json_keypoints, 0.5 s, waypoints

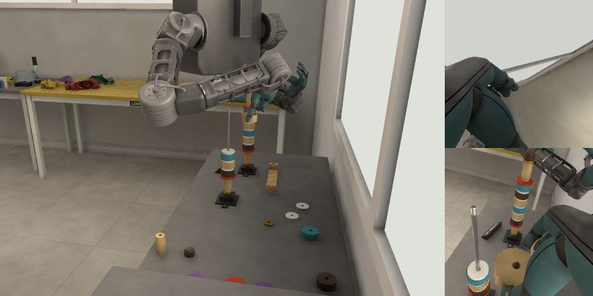R 252 -103 363, -33 -20 -92, -52 85 0, 31, tips 15 15 124, 15 77 125, 7 45 63, -10 43 56. L 205 151 492, -18 -76 63, -96 -2 -29, 96, tips 15 12 123, 21 -106 124, 4 -106 125, -13 -107 122. Base. Camera 1085 -1022 695, -68 65 -34, 69 73 1
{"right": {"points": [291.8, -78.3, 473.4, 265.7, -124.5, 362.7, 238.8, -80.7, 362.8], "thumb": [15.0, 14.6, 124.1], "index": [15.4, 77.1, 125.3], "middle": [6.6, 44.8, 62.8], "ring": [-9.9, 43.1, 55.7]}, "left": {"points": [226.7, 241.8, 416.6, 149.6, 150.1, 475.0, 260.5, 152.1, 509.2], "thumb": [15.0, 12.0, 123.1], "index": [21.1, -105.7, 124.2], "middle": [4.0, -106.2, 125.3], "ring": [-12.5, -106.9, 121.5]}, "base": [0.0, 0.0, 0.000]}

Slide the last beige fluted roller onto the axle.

{"right": {"points": [209.7, -38.1, 531.2, 194.8, -85.6, 420.5, 166.3, -63.4, 420.7], "thumb": [15.3, 27.0, 122.3], "index": [16.4, 65.3, 123.4], "middle": [6.6, 44.8, 62.9], "ring": [-9.8, 42.3, 56.2]}, "left": {"points": [226.9, 242.1, 416.7, 149.8, 150.4, 475.0, 260.6, 152.3, 509.2]}, "base": [0.0, 0.1, 0.000]}
